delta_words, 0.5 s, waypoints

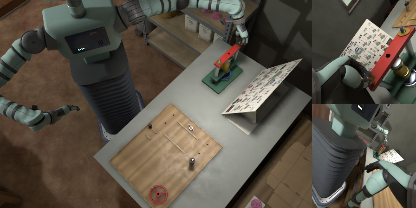R -502 1160 545, -8 96 26, 86 -7 51, 81, tips 13 -10 103, 18 89 104, 3 90 105. L 397 1187 967, 2 100 2, -56 -1 83, 12, tips 13 -26 104, 17 -50 105, 4 -51 105. Base. Camera 1447, -5 89 45, 100 6 0

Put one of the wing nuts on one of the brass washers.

R right 0 tipaway 0 L left 1 up 4 tipnear 1 tipleft 1 open 4t500502500i500498500m500498500 B500500500
